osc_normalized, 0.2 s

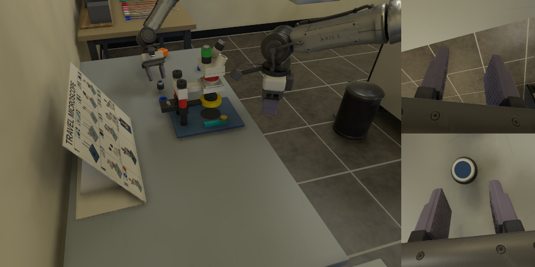R 518 -156 60, -10 57 -82, 99 17 0, 47. L 280 410 234, 0 0 -100, -45 -89 0, 44. Base. Camera 645 1016 694, -21 -74 -64, -96 27 -1

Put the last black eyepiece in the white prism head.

[-0.016, 0.100, -0.054, 0.000, 0.000, 0.000, 0.01, 0.000, 0.000, 0.000, 0.000, 0.000, 0.000, 0.07, 0.000, 0.000, 0.000]
